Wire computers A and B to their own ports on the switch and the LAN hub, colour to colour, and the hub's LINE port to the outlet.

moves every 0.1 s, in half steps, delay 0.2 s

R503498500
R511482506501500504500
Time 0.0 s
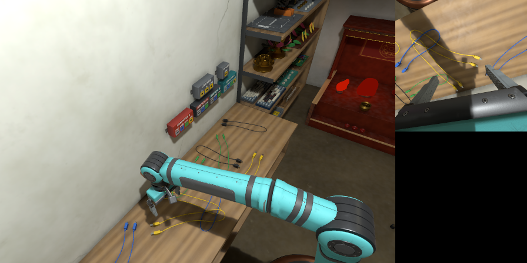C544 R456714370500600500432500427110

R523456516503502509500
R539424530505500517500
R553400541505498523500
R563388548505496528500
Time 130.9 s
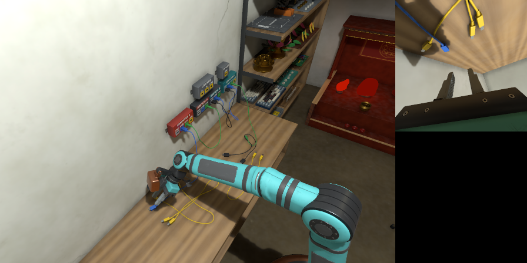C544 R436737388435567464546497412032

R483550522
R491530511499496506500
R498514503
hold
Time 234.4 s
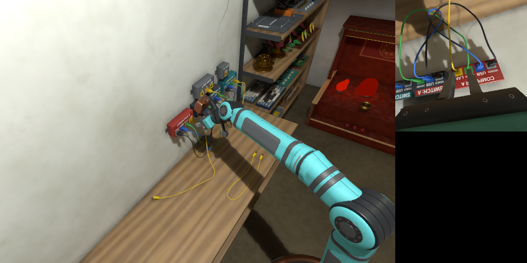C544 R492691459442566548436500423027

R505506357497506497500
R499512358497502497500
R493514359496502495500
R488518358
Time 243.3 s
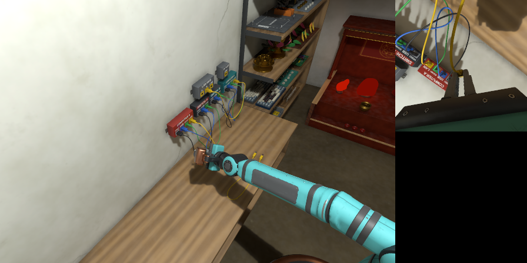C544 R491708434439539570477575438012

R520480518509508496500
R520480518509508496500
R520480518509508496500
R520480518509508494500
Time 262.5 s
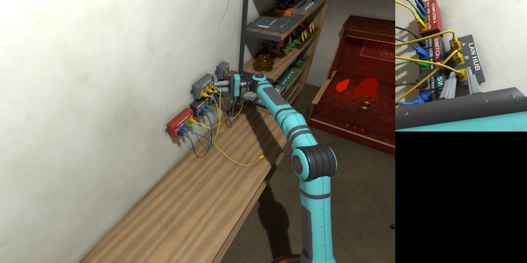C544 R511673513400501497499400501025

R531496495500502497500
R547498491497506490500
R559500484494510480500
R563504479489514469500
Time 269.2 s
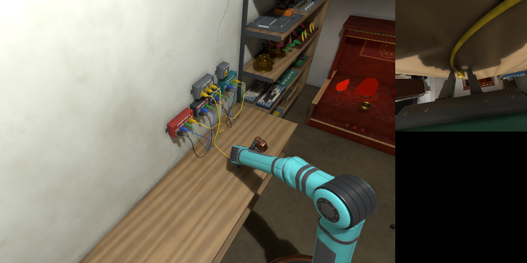C544 R574759462563564544442501582028

hold
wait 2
R499470502500504507500
R497440508497506515500
R494402515494510525500
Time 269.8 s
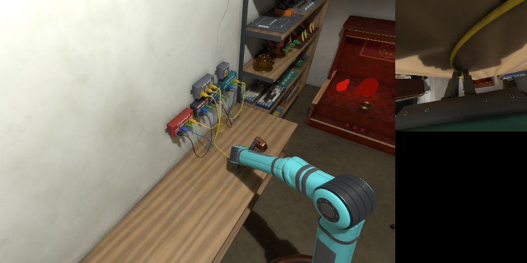C544 R574759462563564544442501582012

R491384523489512534500
R489374531488512540500
R487370539487510544500
R485370545489504545500
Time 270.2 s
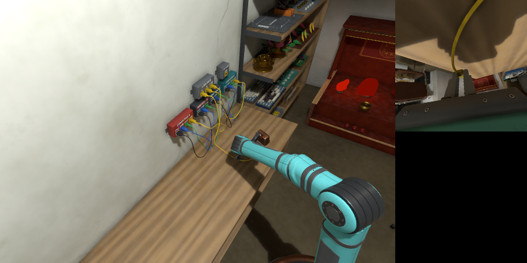C544 R573745465556574538447496585012

R482372547489500547500
R480378551490496547500
R481384551490492547500
R481390554492488548500
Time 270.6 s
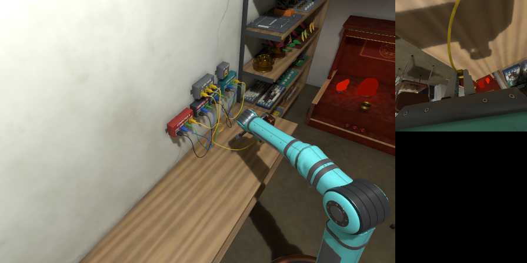C544 R570725473536588531452490587012

R479396555494484547500
R480402555497482546500
R479408555499480546500
R479414555501478545500
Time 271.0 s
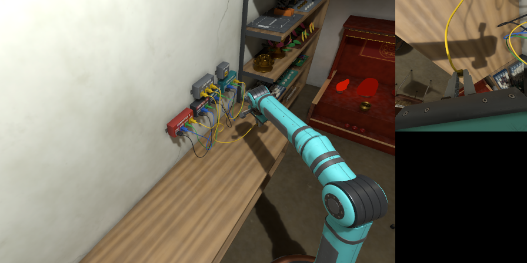C544 R567708482510596527450481584012

R478420554503476544500
R478426555503474543500
R478432553505472542500
R479438554507472542500
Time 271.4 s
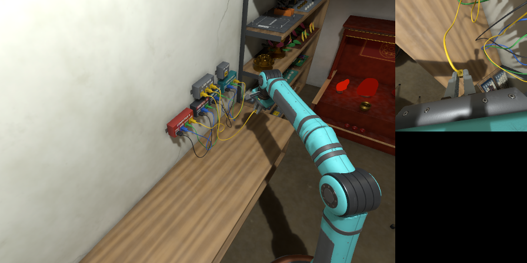C544 R564695491483595527446469578012

R479442552509472542500
R479446552512472540500
R479448550512470539500
R478454550514470539500
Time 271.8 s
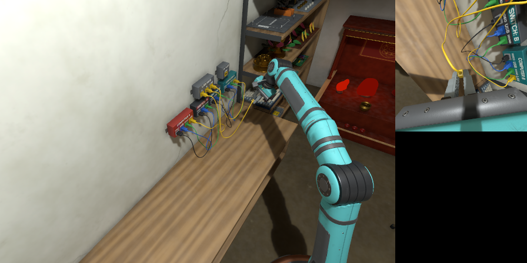C544 R561686499461589525443456569012

R480458549513472539500
R478464549515472539500
R480466548517472540500
R479470548518472538500
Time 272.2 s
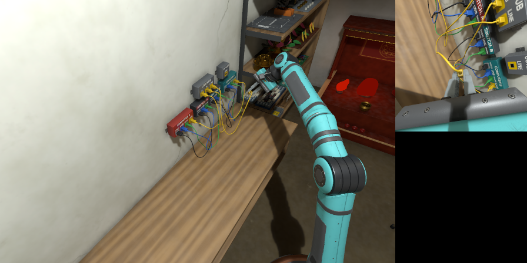C544 R557678508437575522445437555012

R478476547518474540500
R477478547519474539500
R478482545519476541500
R477484545520476540500
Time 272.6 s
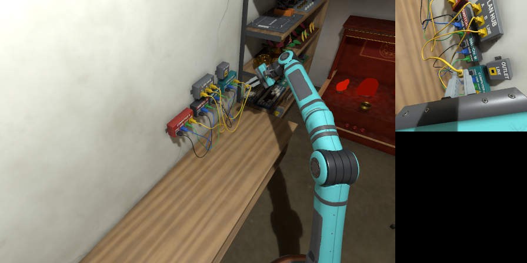C544 R554674516422560518451424542012

R475488545521478539500
R474492545521480540500
R472496546523480540500
R471496546522482541500
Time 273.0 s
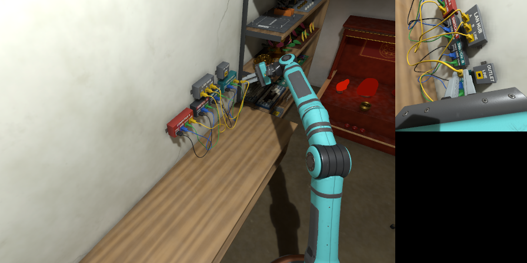C544 R550672523409540512464410527012

R468498545523482542500
R467500543520484539500
R465500537520486535500
R464502532516490525500
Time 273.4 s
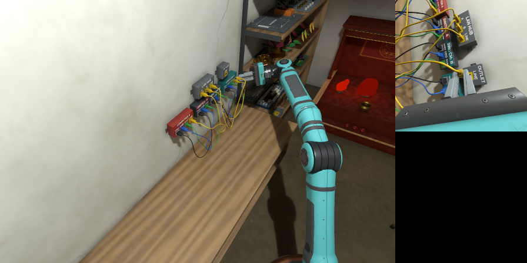C544 R545672531402518506483402512012

R465502529513492515500
R474500519
hold
hold
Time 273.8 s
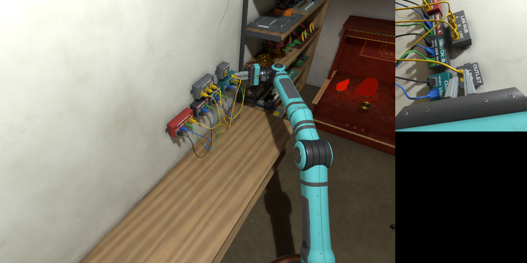C544 R540673538400502500498400502012

hold
hold
R499498498
hold
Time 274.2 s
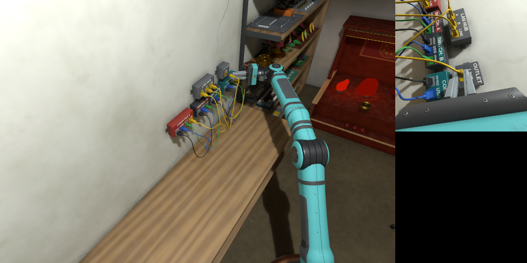C544 R538673539400501499499400500012

hold
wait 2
R496494501
R491494504
R487494506500502500500
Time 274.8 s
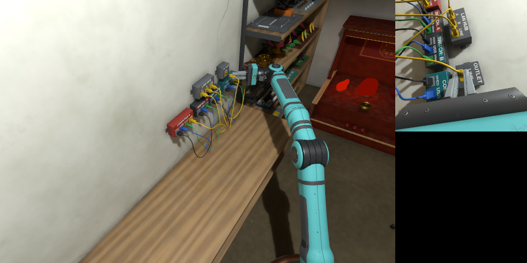C544 R538673539400501499499400500012

R486496508
R486496507
R484496508
R482498509
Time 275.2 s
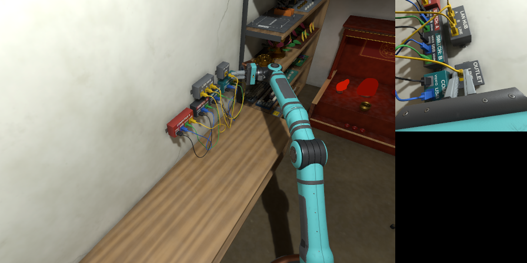C544 R536673541400501499499400501012

R478498511
R473500513
R468500516501506502500
R464502518
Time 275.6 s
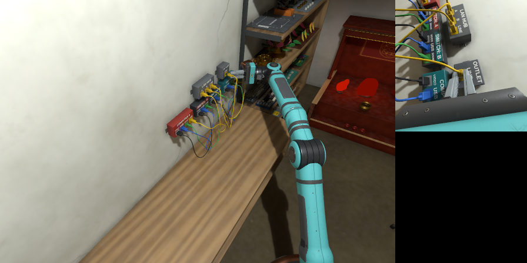C544 R535672541400501498499400501012

R460502519
hold
R470500513
R489498502500502500500
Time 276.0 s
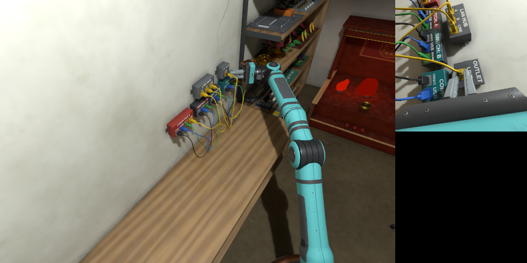C544 R534673543400500499500400500013

R500496498
R501496496500500500500
hold
hold
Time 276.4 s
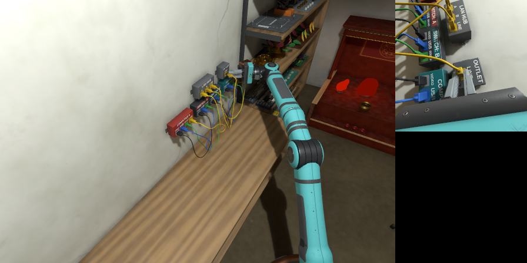C544 R533673543400500499500400500012

R496496496
hold
hold
R502496494
R505496492
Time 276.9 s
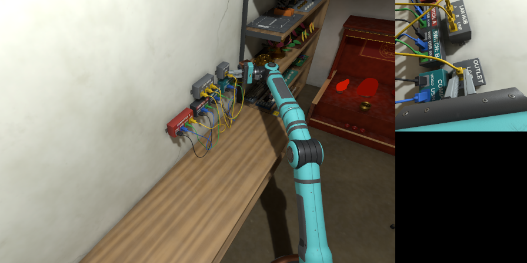C544 R533673543400500499500400500012

R508496488500494500500
R510494487500486500500
R506496490
R503498492
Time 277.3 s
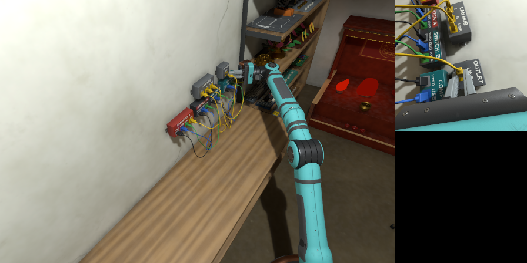C544 R534672542400500498500400500012

hold
R501494494500498500500
hold
hold
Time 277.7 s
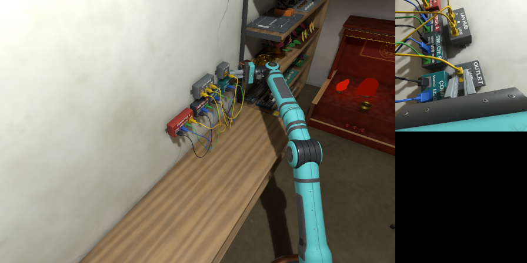C544 R534672541400500493500400500012

hold
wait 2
R499496496
R496496499
R493496504
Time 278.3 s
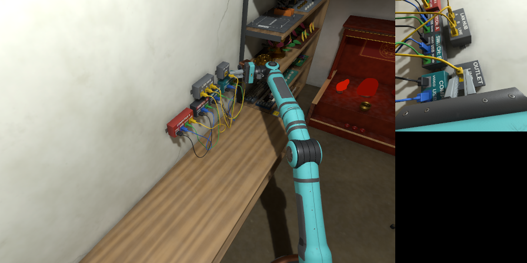C544 R534673542400500492500400500012

R492496506
R491496505
R493496499
R495496496
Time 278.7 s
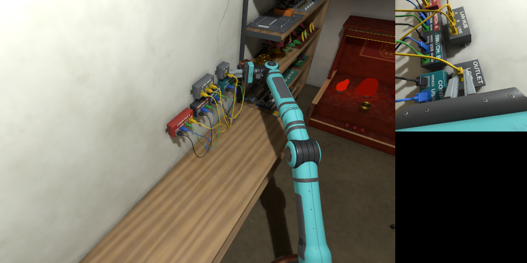C544 R533672543400501492499400500012

R495496494
hold
R497496497
R497496500
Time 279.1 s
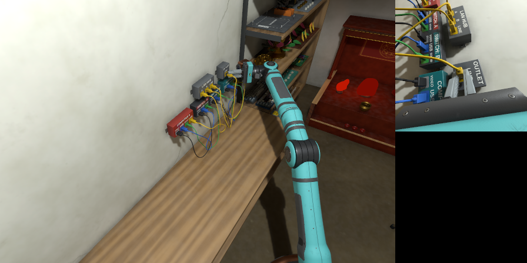C544 R532672543400500493500400500012

hold
R497496500501500502500
R497496500
hold
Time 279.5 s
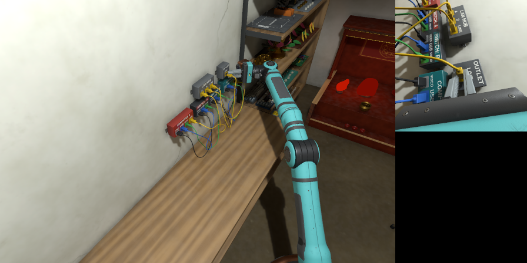C544 R532672543400501492499400501012

hold
hold
R491496501500502500500
R484496505
R479498508
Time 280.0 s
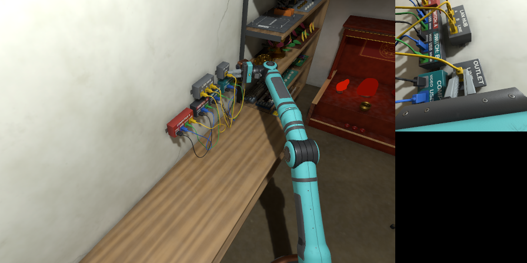C544 R532672543400500492500400500012

R479498508
hold
hold
R492496503
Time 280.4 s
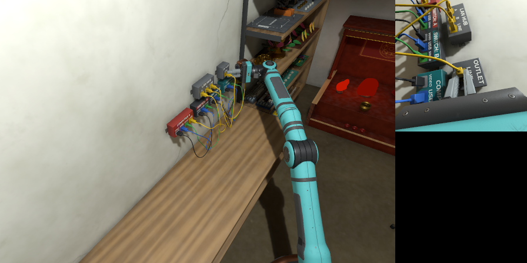C544 R531672544400500492500400500012

R498496501
R498496499
hold
hold
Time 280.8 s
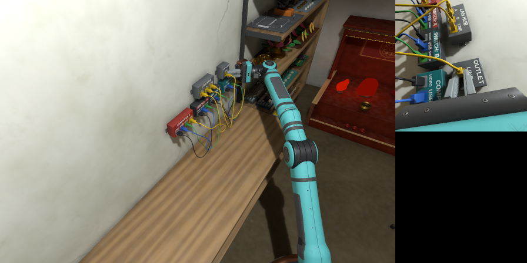C544 R531672544400500492500400500012

hold
R494496500500502500510
R494496501500502500508
hold
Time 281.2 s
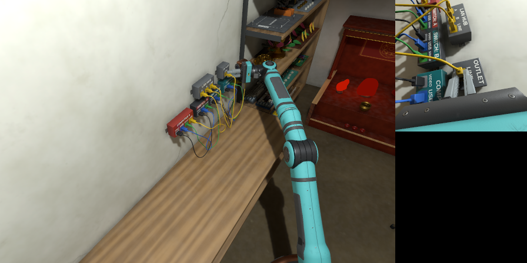C544 R531672544400500492500400500012

hold
R496492499
R499492496501506502500
R504492494501510502500
R510492491501512502500
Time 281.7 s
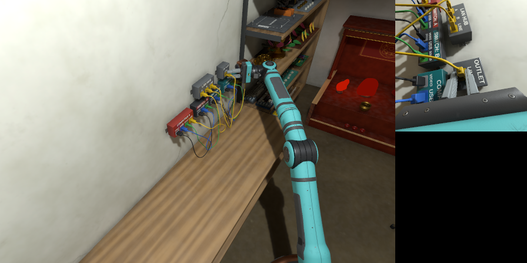C544 R531673544400501492499400500019

R514494489500514500500
R515496490
hold
hold
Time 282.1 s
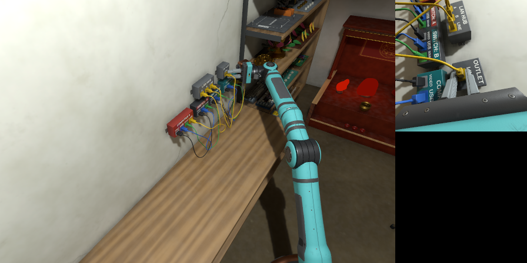C544 R532672544400500497500400500020

hold
hold
R499496496500500500480
R499496496
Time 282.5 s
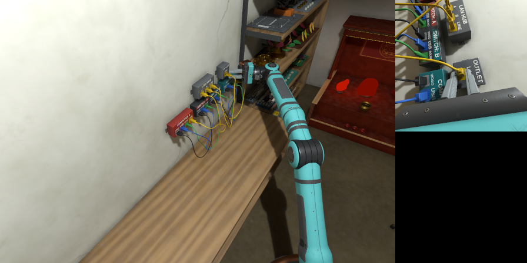C544 R533672543400500500500400500020

hold
hold
hold
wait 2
R494496498
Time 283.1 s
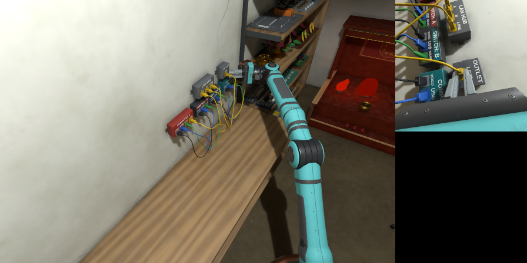C544 R533672543400500500500400500012

R490498500
R484498503500502500500
R479498505
R474500508
R475500510
R475500509
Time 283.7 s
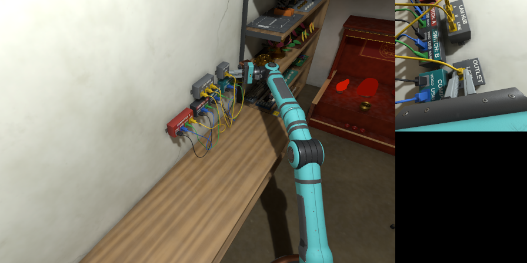C544 R533672543400500500500400501012

R480498507
R491498501500504500500
R502496496
R502496494500502500500
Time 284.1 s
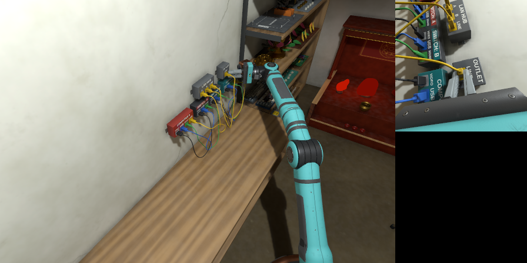C544 R532672544400500499500400500012

hold
hold
R498496494
hold
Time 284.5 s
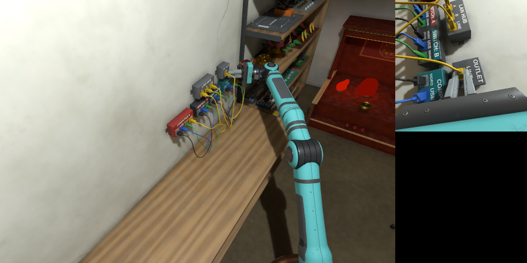C544 R532672544400500499500400500012

hold
R491496497500502500500
R486498500500504500500
R482498501504512498500
R478498503506520496500
R479498508505520493500
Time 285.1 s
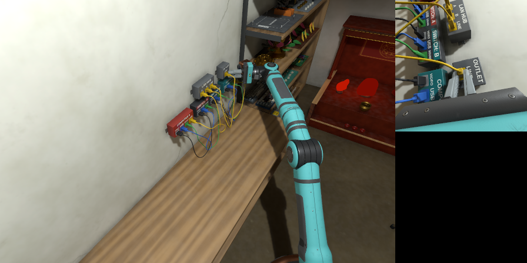C544 R532672544400500499500400500012

hold
R479498503502500499500
R480498505500490500500
R480498505496480504500
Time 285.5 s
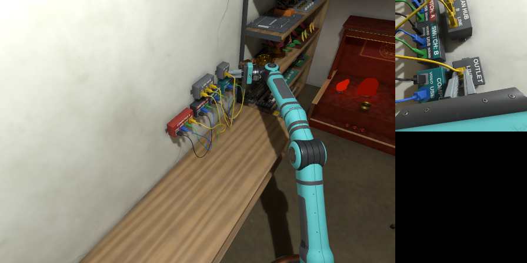C544 R532672544400502507498400498012

R480500505488478508500
R480500504488484507500
R479500504493494505500
R477498503496508502500
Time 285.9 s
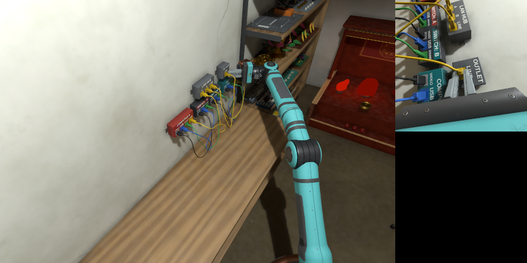C544 R532672544400499494501400501012

R474500504498518501500
R473500505502518499500
R474500504505514497500
hold
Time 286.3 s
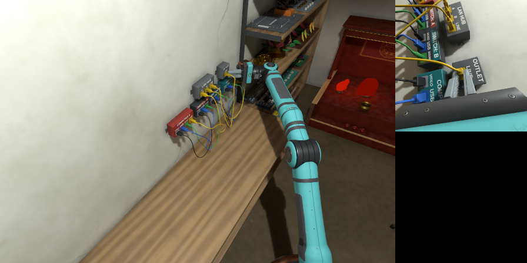C544 R532673544400498498502400502012

R476498504
R487498499502504499500
R497496495502502499500
R498496494
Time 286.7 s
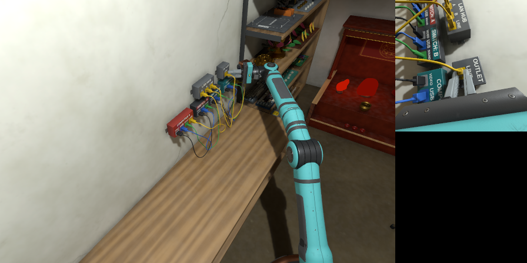C544 R532672544400500499500400501012

hold
hold
hold
R493496494500500500513
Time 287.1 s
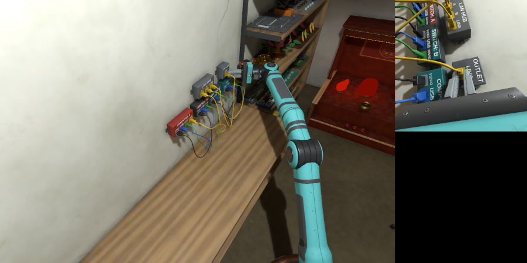C544 R532672544400500500500400500012

hold
R496496494
hold
R508496499
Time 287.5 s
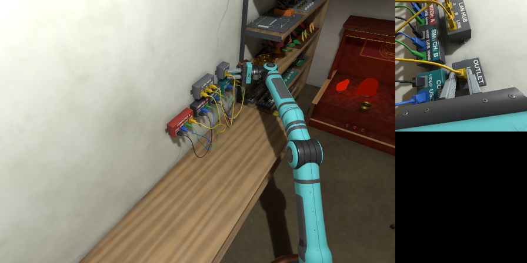C544 R531672544400500500500400500025

R516496499
R534496495502502500500
R555498485506508499500
R573498472514514500500
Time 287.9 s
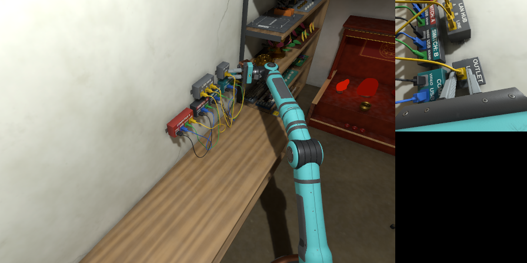C544 R533672544400500500500400500025

R579500451524520498500
R578506436532524497500
R567510427538526495500
R555514422542524492504
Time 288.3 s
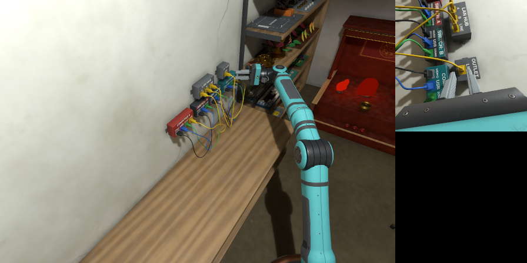C544 R546673538400499510500401490025

R545514420541524488500
R538514420543522486514
R532514419542520484500
R528514419541518484514
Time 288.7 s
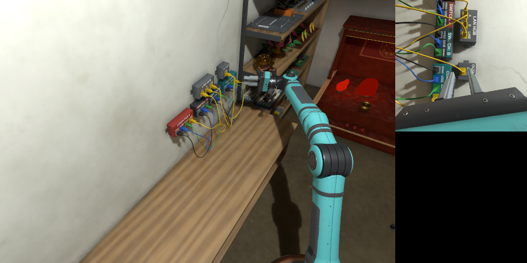C544 R554676526403500523492406468043

R523514421541518482500
R521514420542516480513
R518514419541516479500
R516514421541514478512
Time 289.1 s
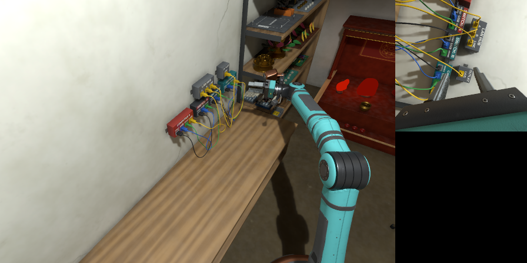C544 R558678514406502534480417448070

R515514422540514477500
R512512424539514475513
R511512426540514476500
R510512427541512474514
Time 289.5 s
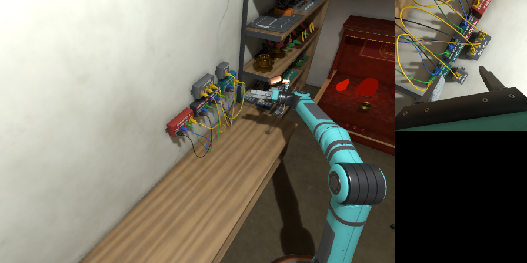C544 R561681502409505542466434433095

R511514428540512473500
R509512431540510473500
R509512432538510473500
R508510436537510472500
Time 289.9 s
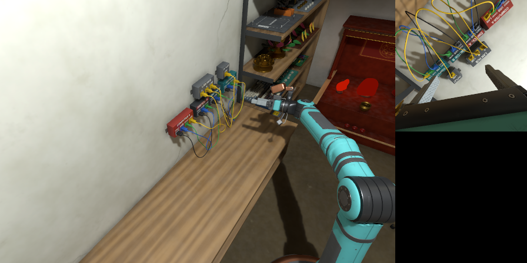C544 R562683492413506549454453424109

R507510441538510471500
R507510445536508471500
R504508453532508473500
R503506463527506476500
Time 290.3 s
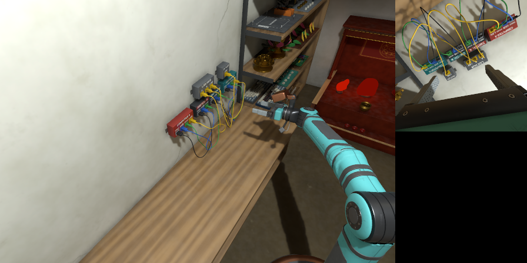C544 R563686481418509556443481420109

R502502472522504482500
R502500479513502488500
hold
hold
